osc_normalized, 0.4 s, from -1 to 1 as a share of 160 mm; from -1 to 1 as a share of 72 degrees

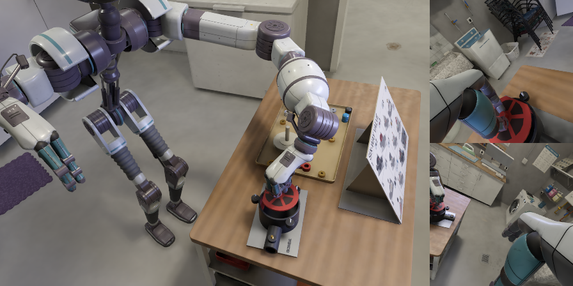R 496 -455 1293, 0 0 -100, 100 0 0, 119, tips 21 -14 152, 30 130 154, 6 130 155. L 795 -18 949, 1 0 -100, 24 97 0, 0, tips 21 -43 153, 24 -73 154, 9 -55 79. Base. Camera 1124 -569 1795, -52 49 -69, 76 64 -12

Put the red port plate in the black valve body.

[0.000, 0.000, 0.000, 0.000, 0.000, 0.000, -1.00, 0.000, 0.000, 0.000, 0.000, 0.000, 0.000, 0.000, 0.000, 0.000, 0.012, -0.023, -0.057, 0.010, 0.013, -0.015, 1.00, 0.000, 0.000, 0.000, 0.000, 0.000, 0.000, 0.000, 0.000, 0.000, 0.000, 0.000, 0.000]
